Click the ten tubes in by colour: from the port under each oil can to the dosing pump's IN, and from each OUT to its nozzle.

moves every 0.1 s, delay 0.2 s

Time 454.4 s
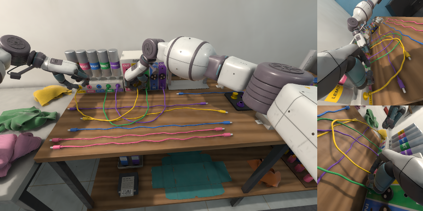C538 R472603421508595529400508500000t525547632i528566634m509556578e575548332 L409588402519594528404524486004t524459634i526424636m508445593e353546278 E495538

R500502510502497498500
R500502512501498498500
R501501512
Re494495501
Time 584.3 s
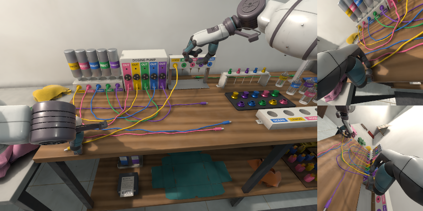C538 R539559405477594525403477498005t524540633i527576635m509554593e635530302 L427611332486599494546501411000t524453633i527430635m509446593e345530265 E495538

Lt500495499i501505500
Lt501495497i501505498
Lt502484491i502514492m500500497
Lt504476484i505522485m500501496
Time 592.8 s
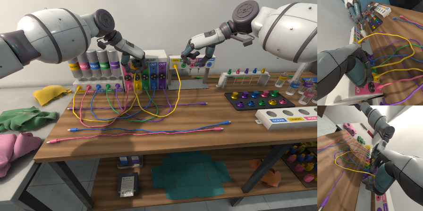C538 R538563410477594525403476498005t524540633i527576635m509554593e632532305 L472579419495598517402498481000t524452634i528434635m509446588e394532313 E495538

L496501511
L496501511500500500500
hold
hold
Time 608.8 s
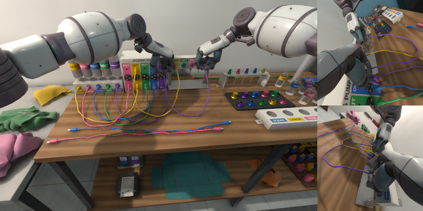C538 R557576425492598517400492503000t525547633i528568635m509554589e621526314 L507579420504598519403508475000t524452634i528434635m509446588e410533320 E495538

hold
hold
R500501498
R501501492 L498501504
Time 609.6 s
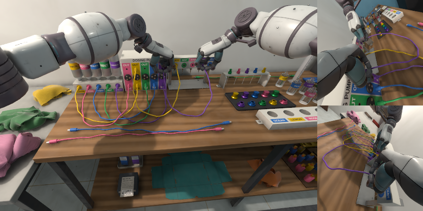C538 R557576423492598517400492503000t525547633i527568635m509554589e623526311 L507580420504598519403508475000t525453634i528434635m509446589e410533319 E495538

R499501505t500507497m500500497
R500500506m500500497
R500500505t501507496i502493496m500500497
Rt500505497i501495497e497495502
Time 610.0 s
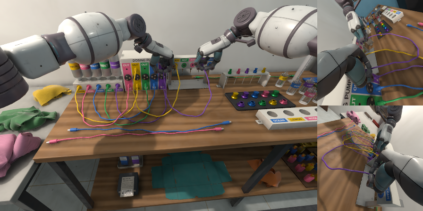C538 R557576424492598517400491503000t525548633i527568636m509554586e622527313 L507580420504598519403508475000t525453634i528434635m509446589e410533319 E495538

R500500502t500504498i501496498m499500500
Rm500500502
Rm500500503
hold
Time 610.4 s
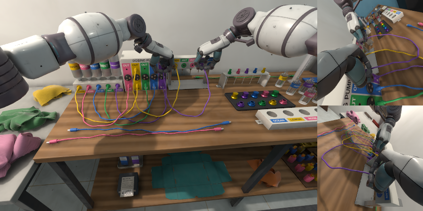C538 R557576425492598517400491503000t525548633i528568636m509554585e621526313 L507580421504598519403508475000t524453634i528434635m509446589e410533319 E495538

Rt500505498i501495498
R500501503
R500502505t500504498i500496498
R500502505m500500501
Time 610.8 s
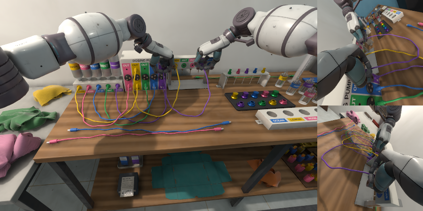C538 R557576425492598517400492503000t525548633i528568636m509554587e621526313 L507580420504598519403508475000t525453634i528434635m509446589e410533319 E495538

R500501505
hold
Rt499506498i501494497
hold
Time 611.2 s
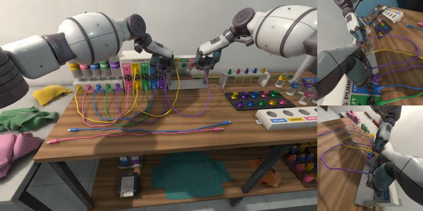C538 R557576426492598517400492503000t526548633i527569636m509554588e620526314 L507580421504598519403508475000t524453634i528434635m509446589e410533319 E495538

Rt499507497i501493496
hold
Rt500508496i502492495m500500499
R500501500
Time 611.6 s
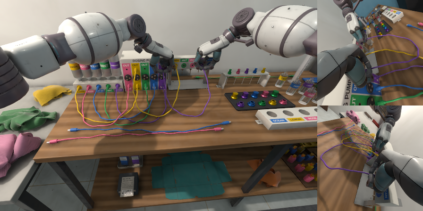C538 R557576426492598517400492503000t525548633i527569636m509554588e620526314 L507580421504598519403508475000t524453634i528434635m509446589e410533319 E495538

R500500497
R501498491500499502500t500509495i501491494m500500499
R503496485502499504500t501509495i501490494m500500498
R505492481504498507500t502510495m500500497
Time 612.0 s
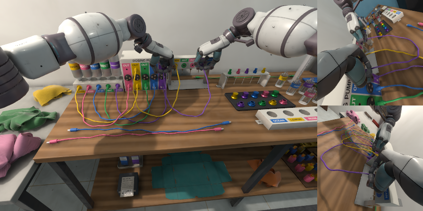C538 R557576425492598517400492503000t524548633i528569636m509554587e621526313 L507580420504598518403508475000t525453634i528434635m509446589e410533319 E495538

R505489481505497509500i502489494m500500496
R504490485504497509500t502511494i502489493
R503493489503497507500i503488493m500501497
R501497495t502512494
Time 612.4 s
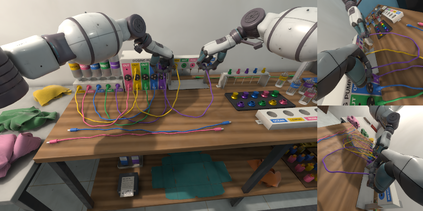C538 R558573418483596522401483499000t524548633i527569636m509554584e631528306 L507580420504598519403508475000t524453634i528434635m509446589e410533319 E495538

Rm500501498 L499500502
R499500500499500501500i500488493m500500498
Rt503512494m500500498
hold
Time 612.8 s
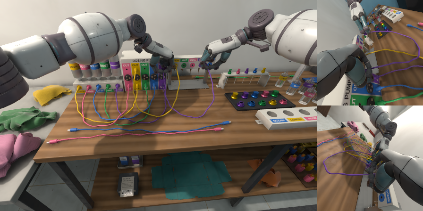C538 R558571415477594524403477496000t523549633i531568636m509556581e635530303 L507580420504598519403508475000t525453634i528434635m509446589e410533319 E495538

hold
hold
hold
R500501501
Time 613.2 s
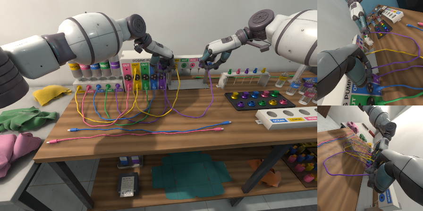C538 R558571415476594524403476496000t522549633i527568636m509555579e635531303 L507580420504598519403508475000t525453634i528434635m509446589e410533319 E495538

R500501502
hold
hold
L499500502500500501500
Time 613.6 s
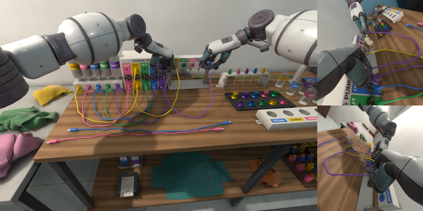C538 R558571415476594524403476496000t522549633i527568636m509555579e634531303 L507580420504598519403508475000t525452634i528434635m509446589e410533319 E495538

L499499504499501503500
L500498505498502505500
L500498507498503506500
L499499509499503506500
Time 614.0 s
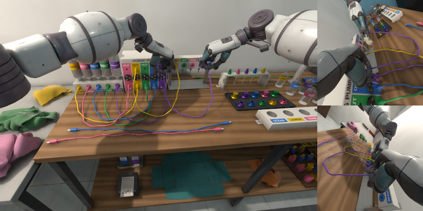C538 R558571415476594524403476496000t522549633i527568636m509555579e635531303 L507579421500598517403504477000t525453634i528434635m509446589e413532320 E495538

L497500510499503504500
L496500511500503502500
L495501512499503501500
L496501511500502501500
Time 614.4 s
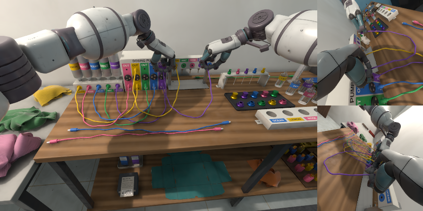C538 R558571415476594524403476496000t522549633i527568636m509555579e634531303 L507579423495599516402498482000t525453633i528434635m509446589e418531322 E495538

hold
hold
hold
R502502499499503500500e506494494
R505502495499507499500
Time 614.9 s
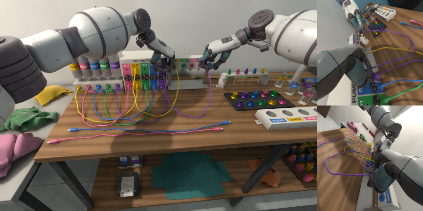C538 R558571415476594524403476496000t522549633i527568636m509555579e634531304 L507579423495598517401497484000t525453633i528434635m509446589e420531323 E495538

R509500491498512499500t504514493i503486491
R511500487497516499500t504512494i503487492 L497501507
R513499484497518499500t504514493i503486491 L498502505t499495498
R513499483497519499500t504516491i502484489 L498503505
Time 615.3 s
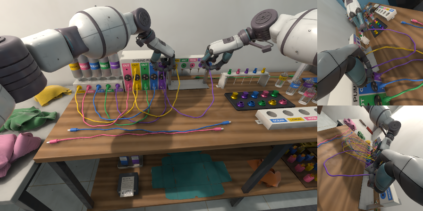C538 R561570412481595525403478510000t522549633i527568636m509555579e642527296 L507579424495598517401498484000t526453633i528432636m509446589e420530322 E495538

R513499483497519499500t503518489i499482488e522487471 L499503501499500500500t499497499i500503498m500500501e502501501
R512500484497518499500t505521487i502479485 L501502497t498502500i499497499m500500503e497497499
R512500484497518499500t506523485i504477483 L501502496t499505500i499494499m499500504
R513500483497519498500t507526483i505475481 L501502496t499505500i499493500
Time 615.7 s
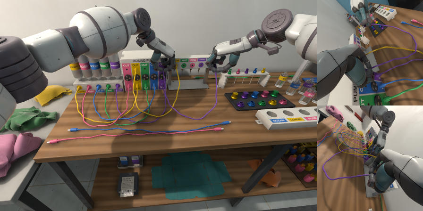C538 R567570404489596525409480537000t522550633i528567636m509555579e651523284 L507579423495598517401497485000t525453633i527432636m509446589e420530322 E495538

R513497483497519498500e513488477 L501499496t500505500
R513499482497519499500e511489479 L501498495t500502500i500498500
R513505482497519499500e511492479 L500497493
R513514482497519498500e510503483 L500497492
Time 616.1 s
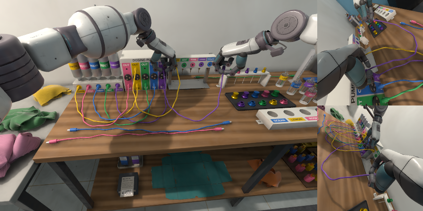C538 R573569397498597522422484561000t521550633i528567636m509555579e657519273 L507579421495599516401497484003t524458633i526425636m508446593e418529321 E495538

R513521482497519498500e510511485 L501489491
R513527482497519499500e508513488 L502484488t500501500i500499500
R513529482497519499500 L502474484
R513530481497518498500 L501472481
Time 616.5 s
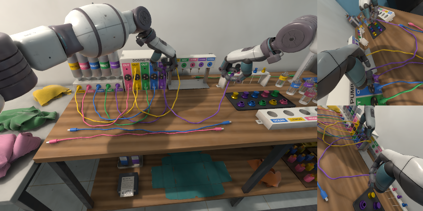C538 R579576389506598518442489581000t521550633i528567636m509555579e661522266 L508576418495599516401497484003t524459633i527425635m508446593e415527320 E495538

R513529482497518498500 L496479485501500498500
R513530482497519499500 L491491491502500495500
R513530483497519499500 L483495493503500492500e468506488
R513530483496519498500 L478494491504500490500e461509484
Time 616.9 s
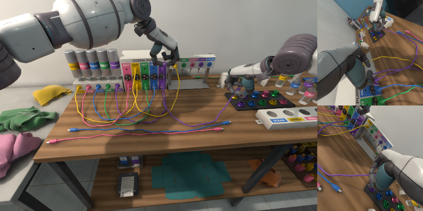C538 R585588381511599511466493594000t521550633i528567636m509555579e663526263 L507566411496598518401499484004t524460633i527424635m508446593e407524318 E495538

R512529483496518498500 L474492488505501488500e456514480
R511528484497517498500 L475492488505501488500e459518480
R508526488498512498500 L480494491504500491500
R506522493499507499500e499502504 L488497494503500494500
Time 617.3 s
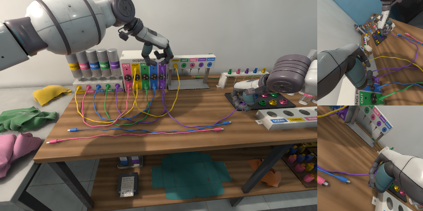C538 R591601373514599503493498600000t521550633i528567636m509555579e664529262 L498564407511596524402515485004t524460633i527424635m508446593e390529310 E495538

R503516497499503499500t507524484i505476483m500501499 L495498498
R501509499t507522486i505478485
R500505500t505515490i503485489m500500502
Rt504502497i501498496m500499507
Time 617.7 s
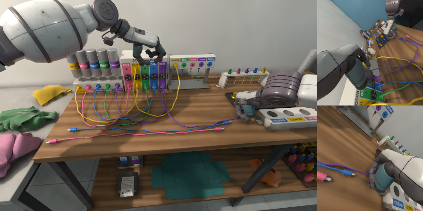C538 R593609370516599501502499600000t521550633i528567636m509556579e664529262 L494562405518594528404523486004t524460633i527424635m508446593e385531307 E495538

Rt503491500i499508499m500498512
Rt503490501i498510500m500499510
Rt502489501i498511501m499500507
Rt500495500i498507501m499500504
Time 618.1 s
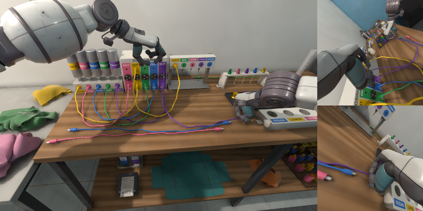C538 R593610370516599500502500600000t524546632i528570634m509554588e664529263 L494562405518594528404523486004t524460633i527424635m508446593e385531307 E495538

R500501500t500499500i499504501m500500502
R500501500 L500500500
hold
R500500500t500501500
